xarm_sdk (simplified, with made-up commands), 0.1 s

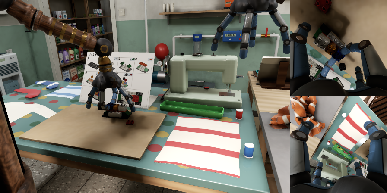R 647 -362 1102, 0 0 -100, 0 100 0, 195, tips 0 -110 179, 109 0 179, 0 109 179, -109 0 179. L 589 206 811, 0 0 -100, -97 -23 0, 26, tips 0 23 161, 116 0 177, 0 -23 161, -116 0 177. Camera -168 -441 1225, 81 48 -35, 49 -87 -5
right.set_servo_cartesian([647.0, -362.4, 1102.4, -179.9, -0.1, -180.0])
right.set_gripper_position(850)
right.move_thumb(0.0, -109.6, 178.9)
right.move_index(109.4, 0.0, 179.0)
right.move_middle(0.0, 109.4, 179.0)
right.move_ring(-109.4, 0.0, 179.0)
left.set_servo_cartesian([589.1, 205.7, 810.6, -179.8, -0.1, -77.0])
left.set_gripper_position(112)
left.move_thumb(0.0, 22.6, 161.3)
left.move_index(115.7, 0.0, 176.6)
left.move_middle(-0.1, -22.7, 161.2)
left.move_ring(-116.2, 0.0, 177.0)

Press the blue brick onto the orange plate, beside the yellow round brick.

right.set_servo_cartesian([647.7, -362.4, 1102.2, -179.9, -0.2, -180.1])
left.set_servo_cartesian([588.3, 205.6, 803.1, -179.8, 0.0, -76.9])
left.set_gripper_position(49)
left.move_thumb(0.0, 14.1, 156.0)
left.move_middle(-0.1, -8.7, 152.2)
left.move_ring(-115.8, 0.0, 177.2)
